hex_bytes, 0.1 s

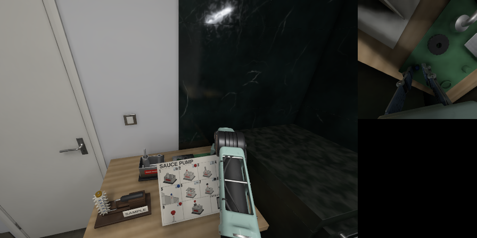R 276 715 725, 8 98 15, -88 0 47, 30. Base. Camera 754, 0 43 90, 100 0 0

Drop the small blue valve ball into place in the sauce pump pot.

801800804800800800EDD800800800
